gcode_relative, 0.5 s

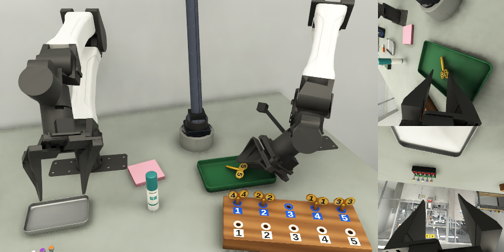R 293 -313 118, 75 12 -65, -35 90 -24, 75. L 160 93 41, -10 -66 -74, -14 75 -65, 34. Camera 805 -154 557, -84 14 -52, 16 99 0

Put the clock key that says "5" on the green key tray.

T2 G91 G1 X-3.7 Y8.7 Z1.2 A0.4 B1.8 C-0.2 S34.2
